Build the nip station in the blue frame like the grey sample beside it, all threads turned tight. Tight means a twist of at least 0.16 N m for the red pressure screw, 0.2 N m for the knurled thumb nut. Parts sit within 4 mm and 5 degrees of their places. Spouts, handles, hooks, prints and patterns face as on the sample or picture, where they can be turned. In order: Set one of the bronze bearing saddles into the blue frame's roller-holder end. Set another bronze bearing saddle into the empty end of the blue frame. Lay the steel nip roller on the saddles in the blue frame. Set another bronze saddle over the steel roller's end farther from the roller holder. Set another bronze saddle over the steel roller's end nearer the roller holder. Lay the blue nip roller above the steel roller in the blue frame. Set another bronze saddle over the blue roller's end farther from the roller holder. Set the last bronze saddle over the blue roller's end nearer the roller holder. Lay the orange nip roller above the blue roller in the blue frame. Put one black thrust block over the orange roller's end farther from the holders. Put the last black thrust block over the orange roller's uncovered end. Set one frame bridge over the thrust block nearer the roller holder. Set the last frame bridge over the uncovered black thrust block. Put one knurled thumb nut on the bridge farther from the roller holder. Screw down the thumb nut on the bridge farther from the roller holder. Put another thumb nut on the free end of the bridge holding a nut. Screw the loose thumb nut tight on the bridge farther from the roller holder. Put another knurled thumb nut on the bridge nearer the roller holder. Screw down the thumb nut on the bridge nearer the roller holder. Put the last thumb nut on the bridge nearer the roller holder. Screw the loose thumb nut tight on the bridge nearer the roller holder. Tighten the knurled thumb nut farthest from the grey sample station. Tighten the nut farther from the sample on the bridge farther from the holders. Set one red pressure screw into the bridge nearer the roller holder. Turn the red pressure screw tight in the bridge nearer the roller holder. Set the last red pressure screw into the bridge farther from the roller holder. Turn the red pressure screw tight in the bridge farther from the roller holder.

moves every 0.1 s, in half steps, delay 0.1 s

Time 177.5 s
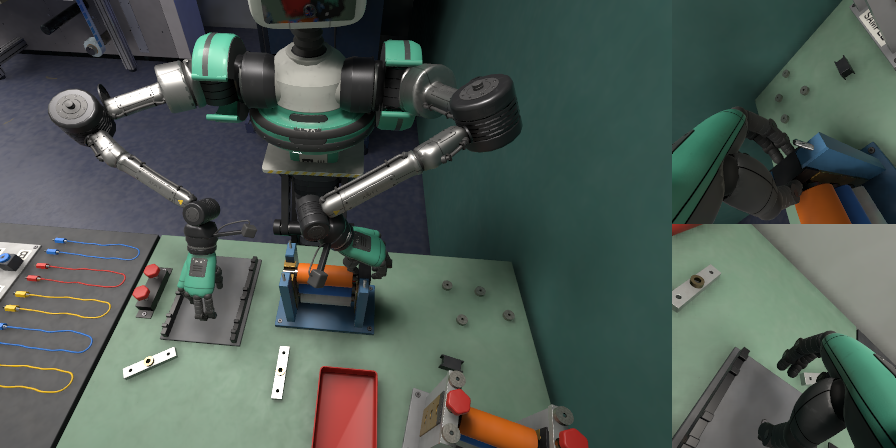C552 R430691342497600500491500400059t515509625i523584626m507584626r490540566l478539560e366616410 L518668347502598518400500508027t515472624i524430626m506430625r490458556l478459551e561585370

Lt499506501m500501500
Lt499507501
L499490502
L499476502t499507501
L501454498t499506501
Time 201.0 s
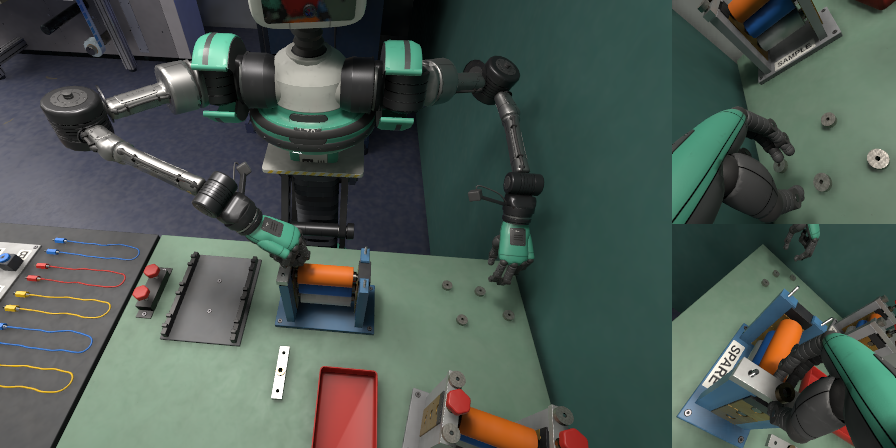C552 R475662352499600497600500490019t515532623i523566625m506566624r490543555l478542551e378604392 L599688361500600500508500600033t515477625i524430626m507429625r490459566l479461560e607623467

hold
Rt501515496
R500502500t501507498i500497499m500496498
Rt500500499i500501500m500500501
Rt500499500m500501500
Rt500499500i500502500m500502500
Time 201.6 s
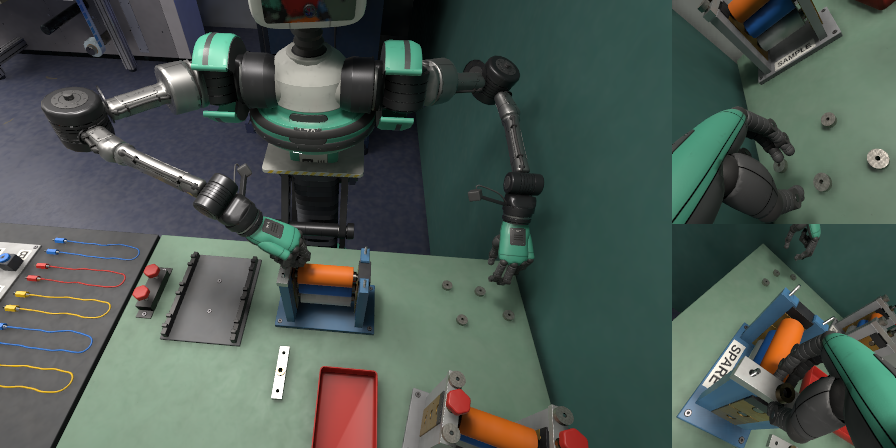C552 R475663352500600497600500490020t515531623i523567625m506566624r490543555l478542551e378605392 L599688361500600500508500600033t515477625i524430626m507429625r490459566l479461560e607623467

Rt500498500i500502500m500502499
Rt500498500i500503500m500503500
Ri500501500m500502500
Rt500496501m500501501r500499502l500499501
R500492500t500496501i500501501m500501501r500498506l501498505
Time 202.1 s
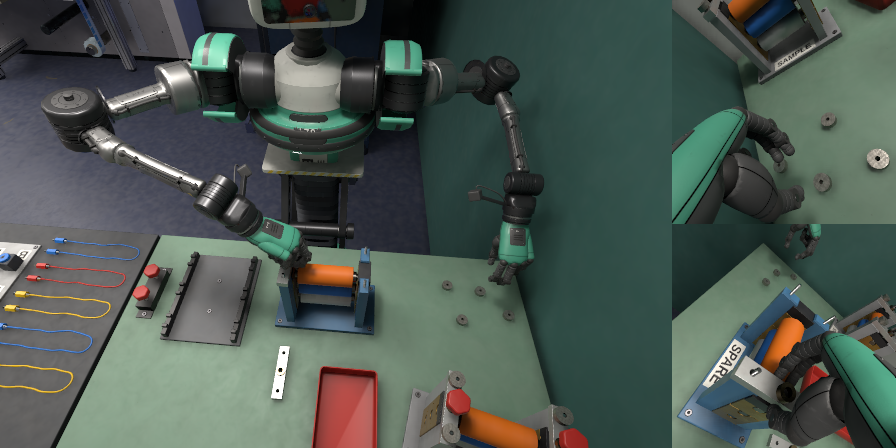C552 R474663352499600497600500490027t515528623i523570625m506570624r490543555l478542551e378605392 L599688361500600500508500600033t515477625i524430626m507429625r490459566l479461560e607623467

R500480500t500495501m500501501r500498504l500498504
R500462494t500494501i501504501m500504501r500499507l501498506
R499446486e507478498
R497454458503498500500i500503500r500499504l501500504e517482486
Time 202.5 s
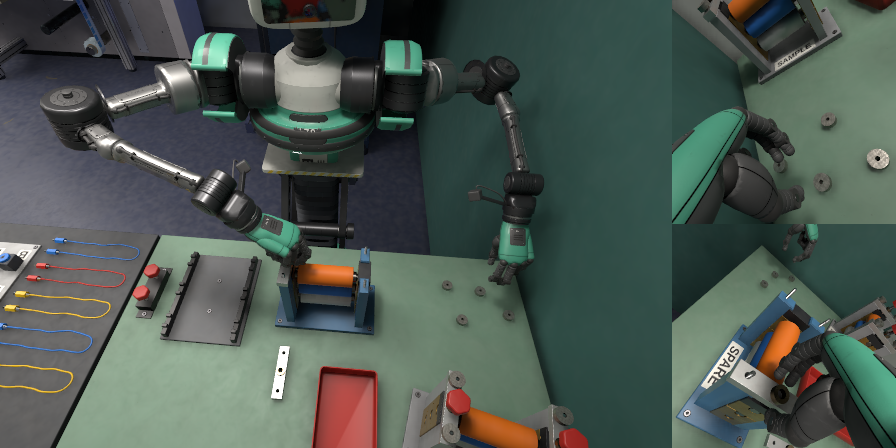C552 R474659351500600497600500490034t515523624i523571626m506571625r490541561l478539556e378604392 L599688361500600500508500600033t515477625i524430626m507429625r490459566l479461560e607623467

R493480423r500500502l500500502e530498471
R490518407503498500500t500499500
R491552413r500500501 L500500497
R493576425
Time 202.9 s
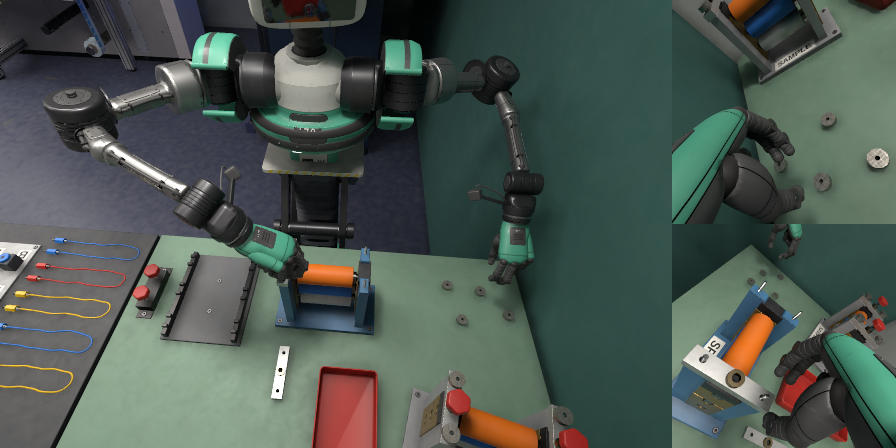C552 R473654337500600499600500491039t515520625i523574626m506574626r490540565l478539559e384603387 L599688361500600500508500600033t515477625i524430626m507429625r490459566l479461560e607623467

R494584437500500500500
R495590445500498500500e534542476
R496594449e538542477
R496596452e541550480
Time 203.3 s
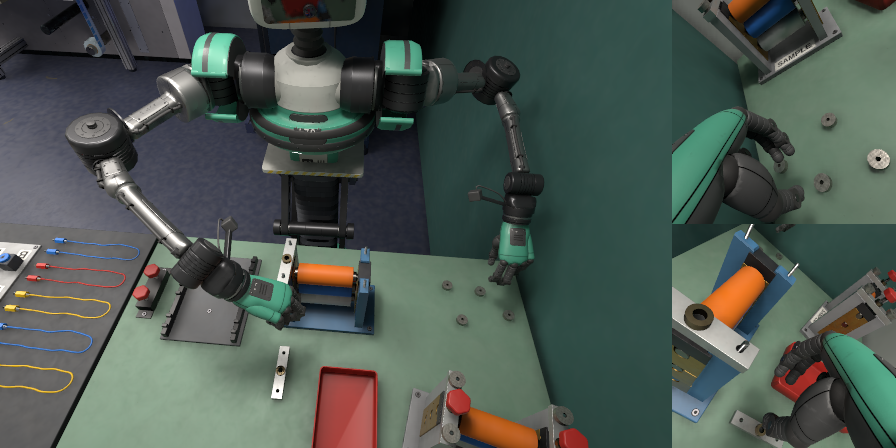C552 R472672323500600500600500492040t515519624i523574626m506574626r490540566l478539559e392612381 L599688360500600500508500600033t515477625i524430626m507429625r490459566l479461560e607623467

R496594452e544552483
R494590458e546552484
R496580465500500500500e547546488
R499560473
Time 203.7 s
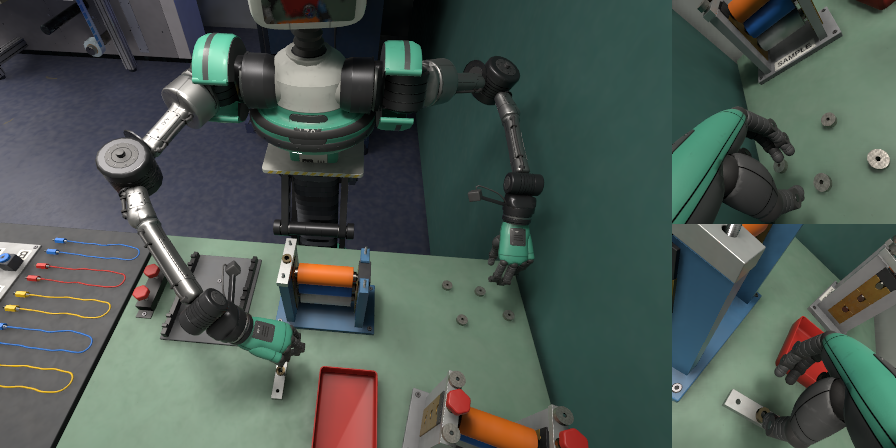C552 R470693312500600501600500492040t515519624i523574626m506574626r490540566l478539559e401624377 L599688360500600500508500600033t515477625i524430626m507429625r490459566l479461560e607623467

R499540483
R499522492
hold
hold
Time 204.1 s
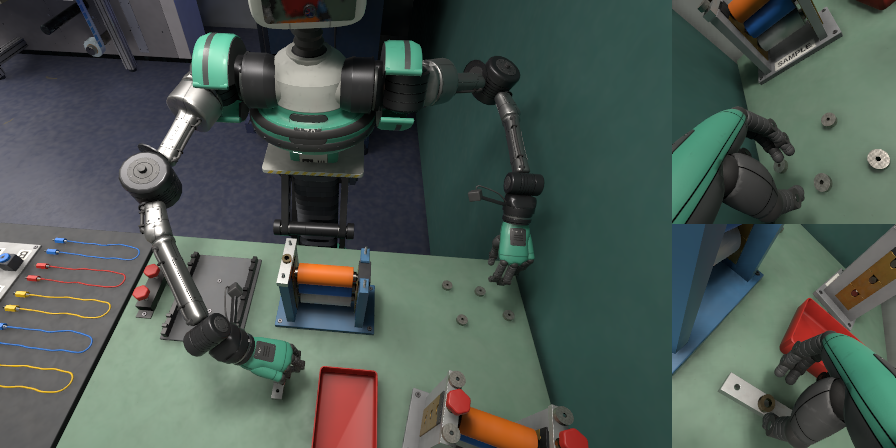C552 R470702308500600501600500492040t515519624i523574626m506574626r490540566l478539559e409629375 L599688360500600500508500600033t515477625i524430626m507429625r490459566l479461560e607623467

hold
hold
R497510497
R495522496498502499500
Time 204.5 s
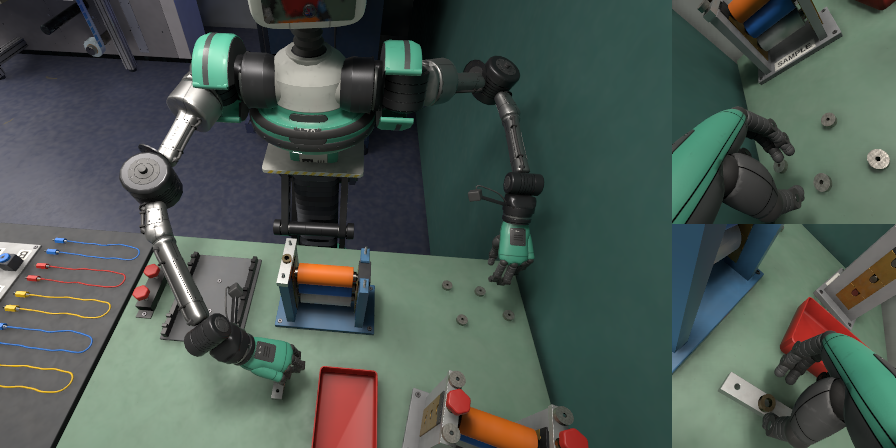C552 R470703308500600500600500492040t515519624i523574626m506574626r490540566l478539559e408630375 L599688360500600500508500600033t515477625i524430626m507429625r490459566l479461560e607623467

R497534497
R500540497t500503500i500497500m500497500
R498536499t500506499i500496499m500497499
R500526500t500502500i500497500
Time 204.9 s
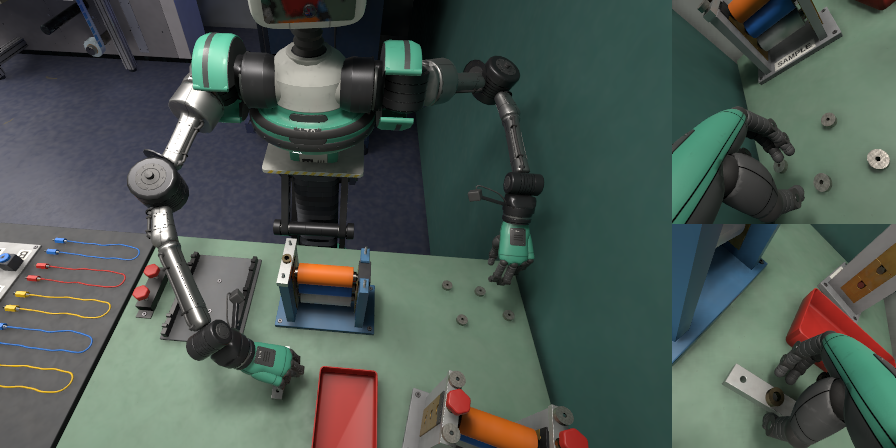C552 R469708307500600500600500492040t515519624i523574626m506574626r490540566l478539559e411634376 L599688360500600500508500600033t515477625i524430626m507429625r490459566l479461560e607623467

R500514500t500506499i500497499m500497499
R500504500t501511498i500495499m500494499r500500497l501501498
Rt500499500i501500500m500500501r500500501l501500500
Rt500498501i500500501m500500501r500500501
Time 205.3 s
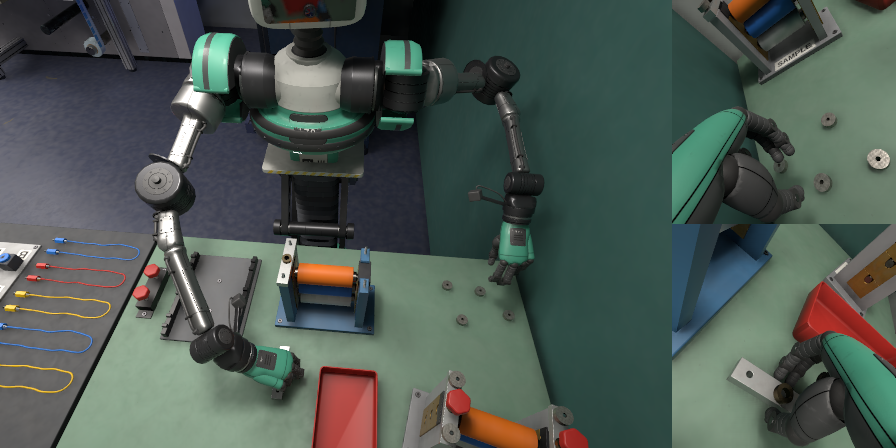C552 R469713307500600500600500492026t515527624i523569625m506569625r490540565l478539559e413636376 L599688360500600500508500600033t515477625i524430626m507429625r490459566l479461560e607623467

Rt500495501i500495501m500496501
Ri500490500
Rt500499500i500494500m500495500
Rm500494499
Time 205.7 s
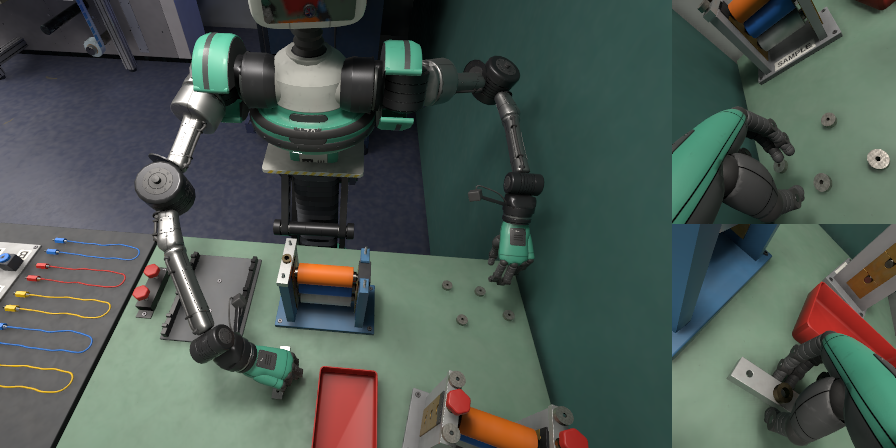C552 R470713307500600500600500492025t515525624i524564626m506565626r490540566l479539559e413636376 L599688361500600500508500600033t515477625i524430626m507429625r490459566l479461560e607623467

Rt500508499i499497499m500497499r500500499
Rt501516496i499493497m500494497r500500497l500500498
Rt502523494i498490497m500492496
Rt502520494i499490497m500491496r500500497l501500497
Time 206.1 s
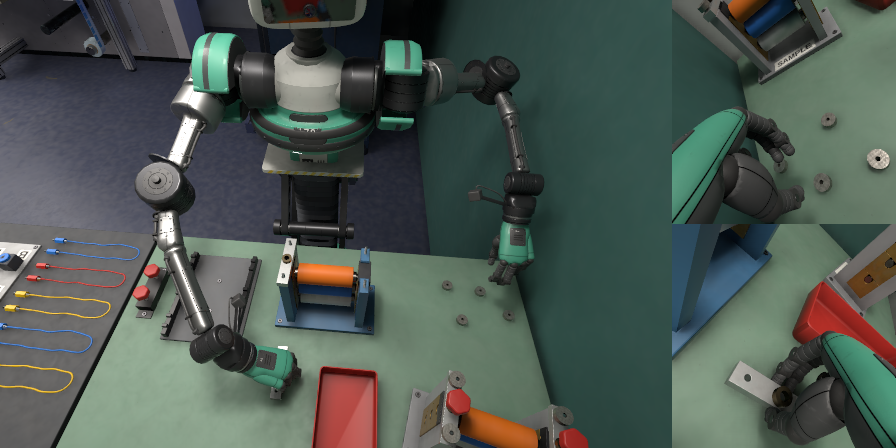C552 R469713307500600500600500491020t515526624i523561625m506562625r490540565l479539559e413636376 L599688360500600500508500600033t515477625i524430626m507429625r490459566l479461560e607623467

Rt502520494i499489497m500490496r500500497
Rr500500497l501501497
Ri498489496m499490496r500500497
hold
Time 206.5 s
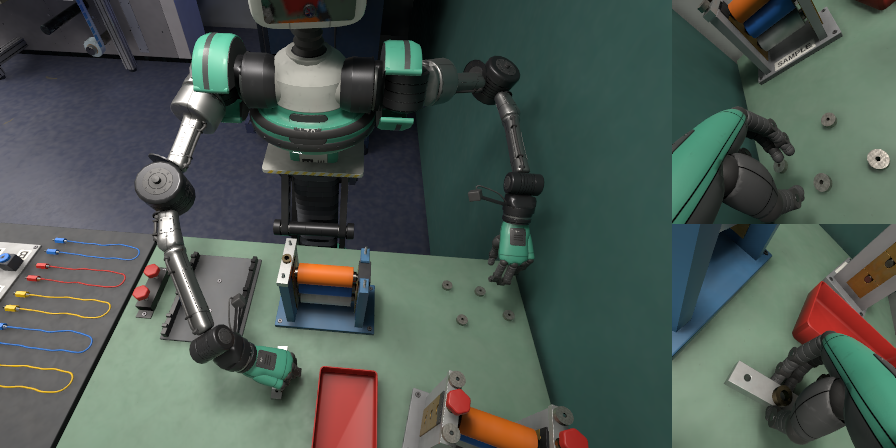C552 R469713307500600500600500491019t515527624i524561625m507561625r490540561l479539556e413636376 L599688360500600500508500600033t515477625i524430626m507429625r490459566l479461560e607623467

R500498500r500501497l500500498
R500488500
R502476501
R508464507r499501498l500501498e480476499
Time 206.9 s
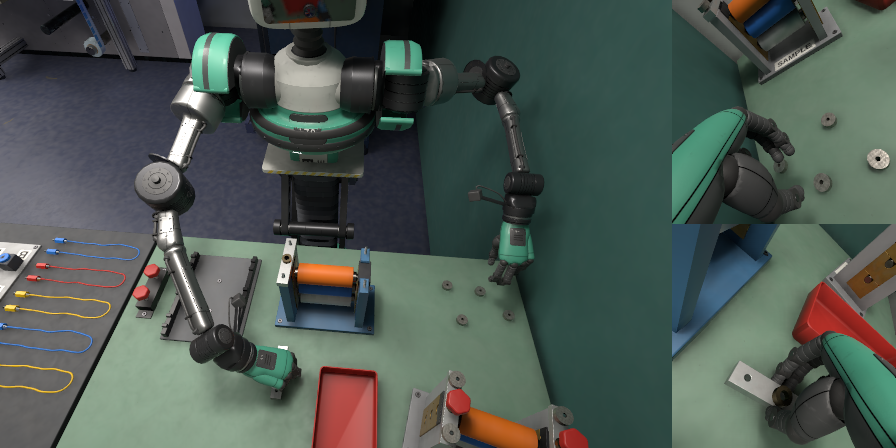C552 R470712307500600500600500492019t515527624i524560625m506561625r491541558l479540553e412635376 L599688360500600500508500600033t515477625i524430626m507429625r490459566l479461560e607623467

R514456512e476468498
R518452516500502500500
R521448518r500502499l500501499
R527434524
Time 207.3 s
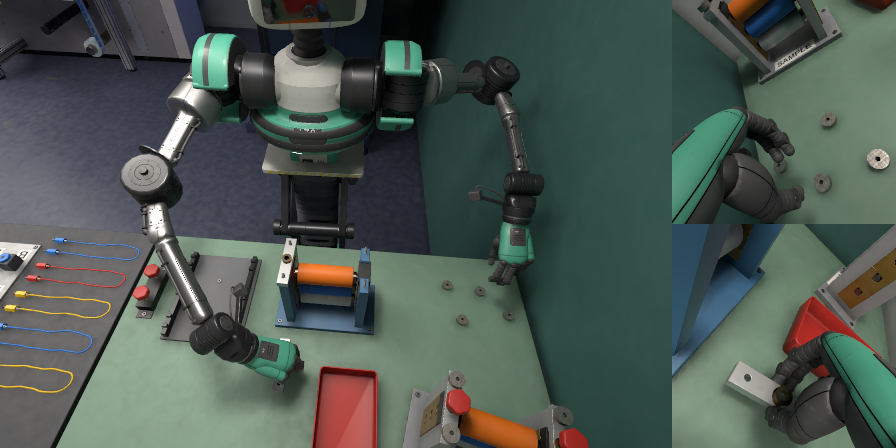C552 R472704309500600500600500491019t515527624i524560625m506561625r490541556l479541551e408630376 L599688360500600500508500600033t515477625i524430626m507429625r490459566l479461560e607623467

R533420529
R538410533e483446498
R541406535e489442498
R545408536500502500500e494444498
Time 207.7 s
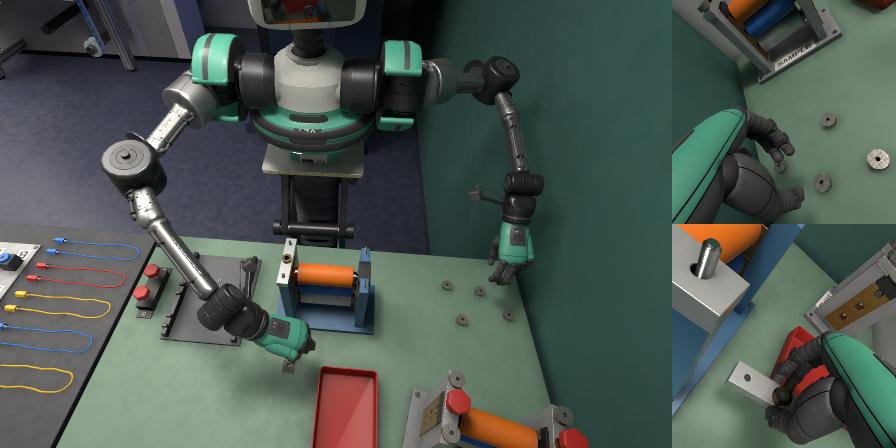C552 R479687315500600499600500491019t515527624i524560625m506561625r490543556l478542551e403620376 L599688360500600500508500600033t515477625i524430626m507429625r490459566l479461560e607623467

R548412539e498448499
R551414542e504450498
R554416547501502498500
R561428552
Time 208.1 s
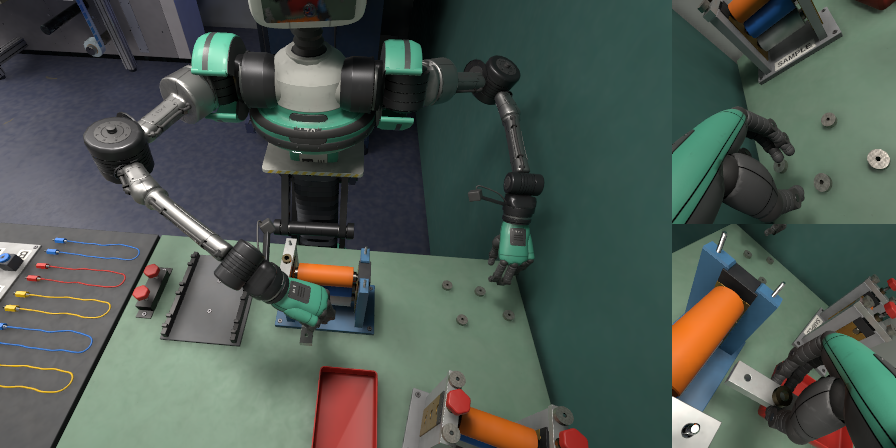C552 R490667324500600499599500490019t515527624i524560625m506561625r490543556l478542551e402608375 L599688360500600500508500600033t515477625i524430626m507429625r490459566l479461560e607623466

R568438556
R574456561502502501500e535458493
R576470565e539456494
R568484559500502500500
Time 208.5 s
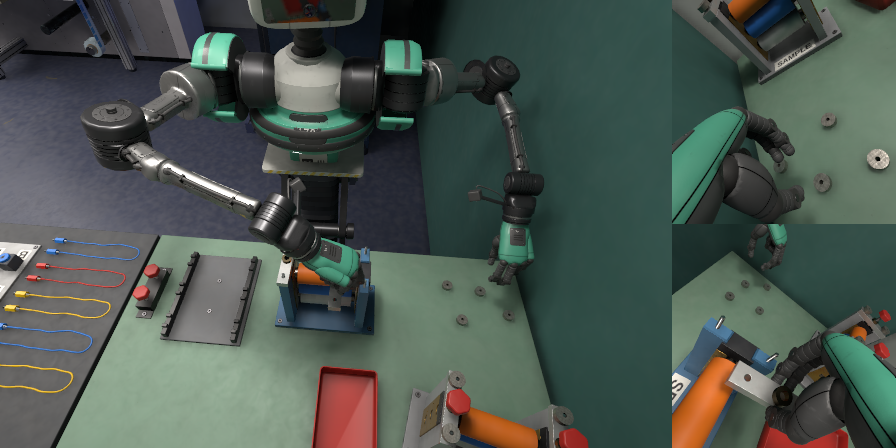C552 R504654336500600500599500488019t515527624i524560625m506561625r490543556l478542551e407599374 L599688360500600500509500600033t515477625i524430626m507429625r490459566l479461560e607623466

R556496548
R538502533
R520508517
R508506507
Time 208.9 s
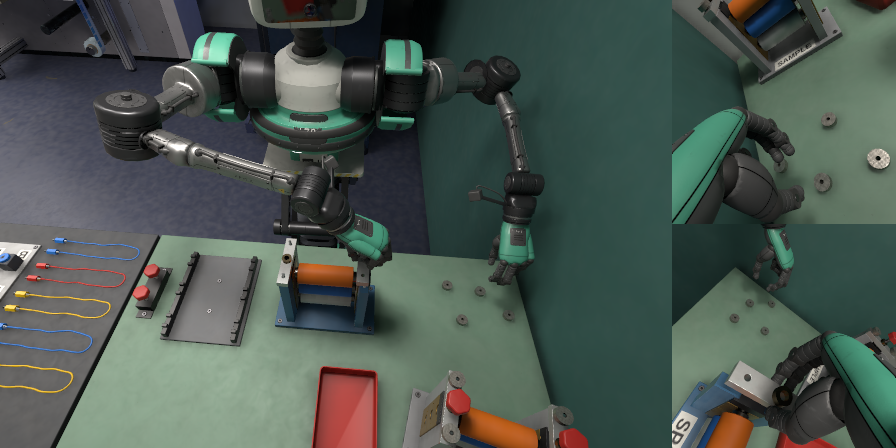C552 R517653347500600500599500487019t515527624i524560625m506561625r490543556l478542551e414594373 L599688361500600500509500600033t515477625i524430626m507429625r490459566l479461560e607623466

hold
hold
R500500500
R500504500
R500506500501498498500
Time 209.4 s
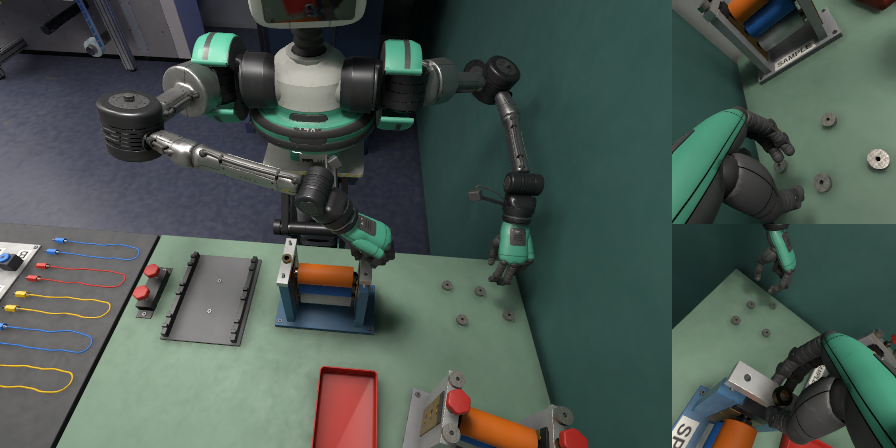C552 R518654347500600500599500487019t515527624i524560625m506561625r490543556l478542551e415594373 L599688360500600500509500600033t515477625i524430626m507429625r490459566l479461560e607623466

R500506500
R498506499
R498506499
R500506500
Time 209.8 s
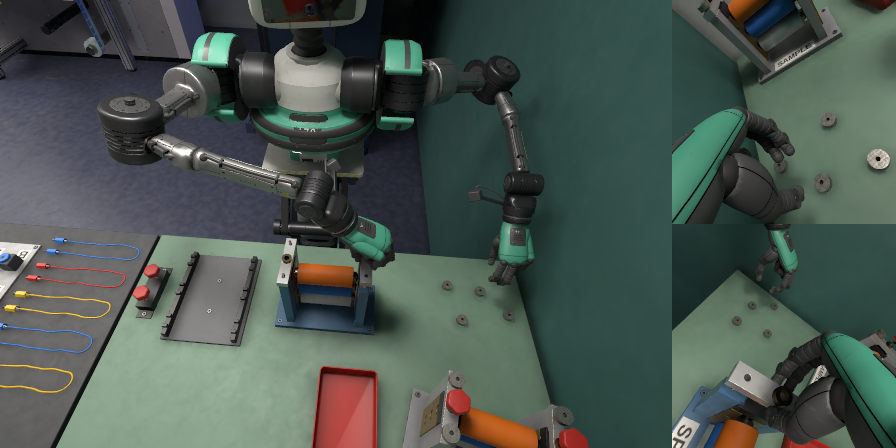C552 R518655347501600501599499488019t515527624i524560625m506561625r490543556l478542551e415596373 L599688360500600500508500600033t515477625i524430626m507429625r490459566l479461560e607623466

R500504500
R500504500
R500506500
R499510502
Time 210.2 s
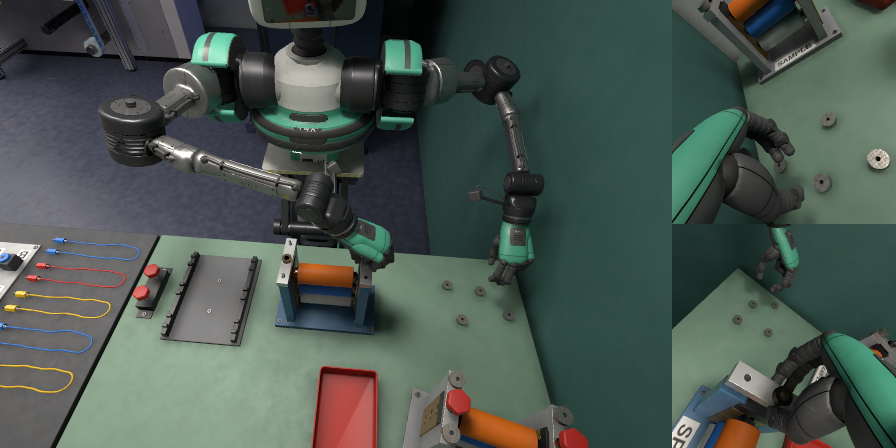C552 R518657347501600501599499488019t515527624i524560625m506561625r490543556l478542551e415597372 L599688360500600500508500600033t515477625i524430626m507429625r490459566l479461560e607623466

R499510502
R500510500
R500510500
R500510500
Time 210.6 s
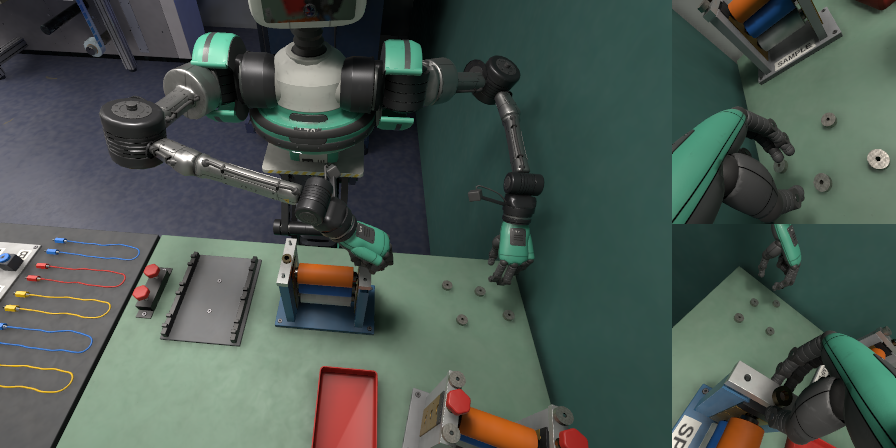C552 R518659347501600501599499488019t515527624i524560625m506561625r490543556l478542551e415598372 L599688360500600500508500600033t515477625i524430626m507429625r490459566l479461560e607623466

R500510500
R500510500
R499510502
R499508502
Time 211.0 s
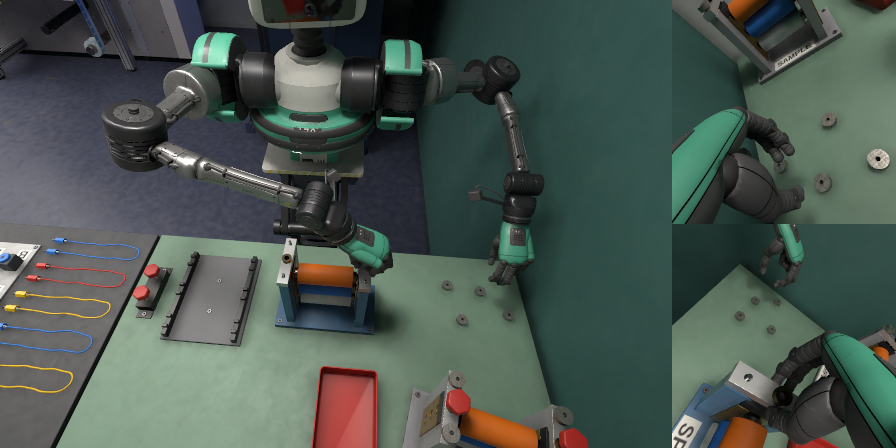C552 R518662347501600501599499488019t515527624i524560625m506561625r490543556l478542551e415599372 L599688360500600500508500600033t515477625i524430626m507429625r490459566l479461560e607623466

R500506500
R500502500
hold
R500500500
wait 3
